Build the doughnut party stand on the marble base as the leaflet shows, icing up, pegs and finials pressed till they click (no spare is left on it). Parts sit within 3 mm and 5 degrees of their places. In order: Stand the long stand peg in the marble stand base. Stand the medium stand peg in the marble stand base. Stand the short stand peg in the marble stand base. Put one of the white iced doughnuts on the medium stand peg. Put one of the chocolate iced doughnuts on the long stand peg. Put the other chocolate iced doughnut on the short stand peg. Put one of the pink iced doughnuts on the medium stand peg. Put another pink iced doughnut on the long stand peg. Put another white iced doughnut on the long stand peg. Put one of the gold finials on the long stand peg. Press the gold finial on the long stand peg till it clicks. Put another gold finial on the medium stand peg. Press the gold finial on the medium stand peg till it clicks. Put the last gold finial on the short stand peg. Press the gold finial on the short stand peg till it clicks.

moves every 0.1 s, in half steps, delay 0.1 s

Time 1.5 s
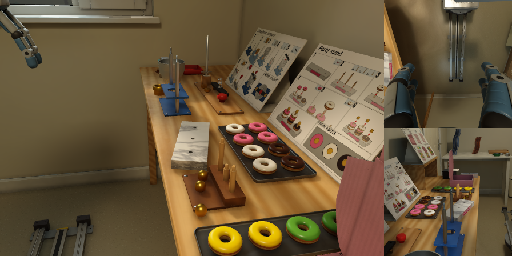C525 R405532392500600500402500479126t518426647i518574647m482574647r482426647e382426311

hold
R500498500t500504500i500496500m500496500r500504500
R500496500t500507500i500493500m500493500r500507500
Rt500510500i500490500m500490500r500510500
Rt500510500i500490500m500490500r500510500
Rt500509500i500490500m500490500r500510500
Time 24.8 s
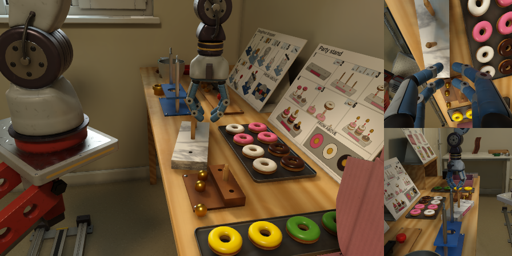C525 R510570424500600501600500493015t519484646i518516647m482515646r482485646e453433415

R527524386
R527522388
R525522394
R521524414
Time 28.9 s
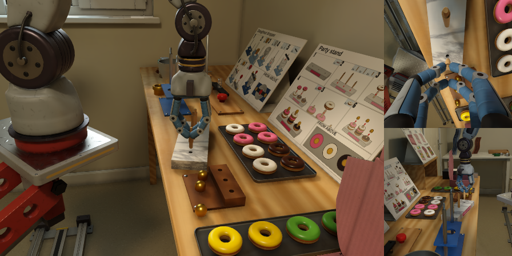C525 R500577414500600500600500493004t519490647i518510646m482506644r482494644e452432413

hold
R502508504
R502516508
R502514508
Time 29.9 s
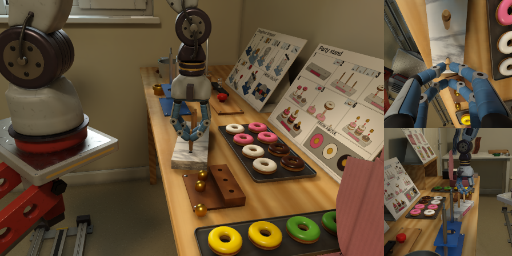C525 R500580415500600500600500493004t519490647i518510646m482506644r482494644e455433413

R498510500
R498514500
R500520500i500491497m500496499r500504499
R500524500
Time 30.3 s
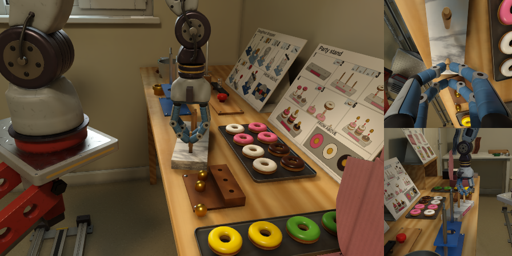C525 R500582415500600500600500493004t519490647i518510646m482506644r482494644e457434413

R500524500
R498526500i500492497
R496526498t500505498m500497499r500503499
R496526498i500493498
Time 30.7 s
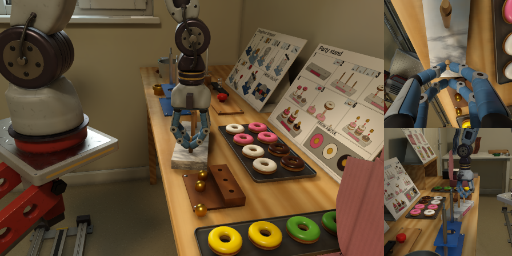C525 R500585415500600500600500493003t519491646i518510646m482506645r482494645e461436414

R496520500i500491497m500496498r500504498
R496520500
hold
Ri500491498
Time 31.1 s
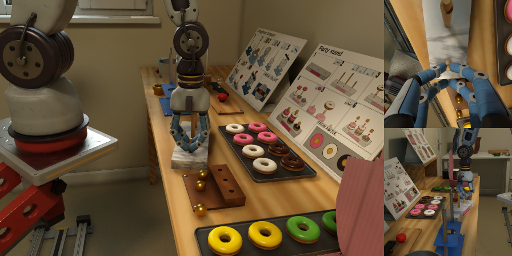C525 R500587415501600501600499493003t519491645i518510645m482506645r482494645e462436413

R498516498
R500502498
R500490498
R500490500t500506498
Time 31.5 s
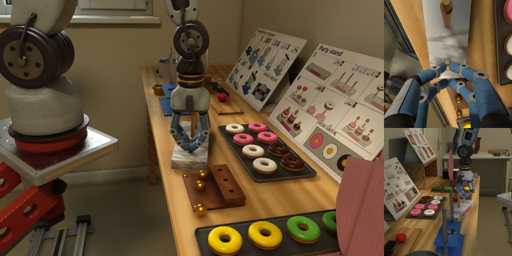C525 R500586415500600501600500492004t519491646i518510646m482506645r482494645e462436413

R500494500
Rt499508497i500488495m500494497r500506497
Ri500487495m500493497r500507497
Rt500507497i500490495m500494497r500506497
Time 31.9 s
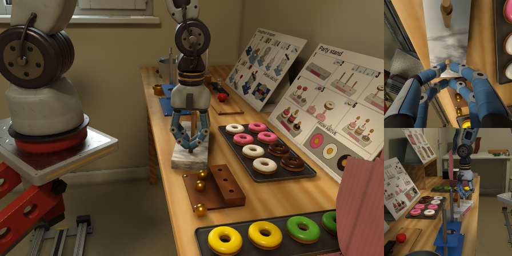C525 R500585415500600500600500493003t519491646i518510647m482506645r482494645e461436414

Rt500502499i500497499m500498499r500502499
R500500500t501500500i500501500m500501500r500499500
Rt500499500
R500496500
R502476500
R510456502t500498499i500502499m500502500r500498500
R536448518500496500500t500494499i500506499m500506500r500494500
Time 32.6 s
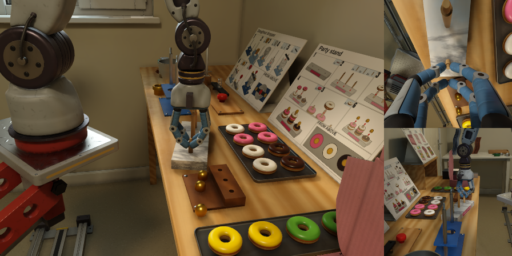C525 R500583415500600500600500493006t519489647i518512647m482508645r482493645e459435413

R566454537500490500500t500491500i500509500m500511501r500489501
R583476559500486500500t500489501i500511501m500514502r500486502
R585498573500486500500t500489501i500511501m500514502r500486502
R581512585500488500500t500489500i500512500m500514501r500486501
